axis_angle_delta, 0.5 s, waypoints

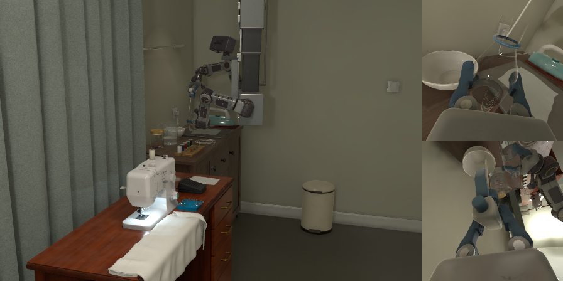R 402 -271 328, 34 60 -72, -87 50 0, 20. L 391 -136 132, 53 -84 -7, -85 -53 0, 62. Base. Camera 250 3316 776, 0 -97 -22, -100 0 0

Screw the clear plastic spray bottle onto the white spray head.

right position: 0.0 -0.1 0.0; rotation: 0.12 -0.75 -0.65 0.1; gripper: 0.0
left position: 0.0 -0.1 0.0; rotation: -0.08 0.25 0.96 0.2; gripper: 5.3
base: 0.1 0.0 0.7
